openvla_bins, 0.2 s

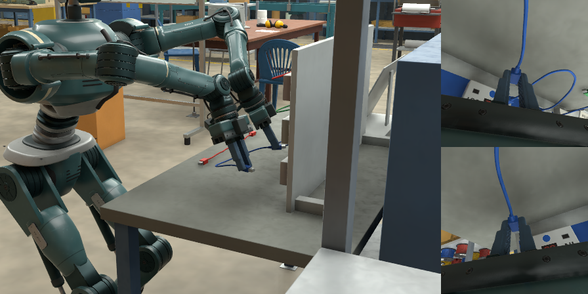R 60 45 1468, 35 94 -3, 65 -23 72, 15. L 156 -10 1649, 47 84 25, 2 -29 96, 15. Base. Camera 555, 0 -96 -29

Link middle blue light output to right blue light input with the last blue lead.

128 123 136 128 116 124 0 134 129 115 128 155 136 0 128 128 128
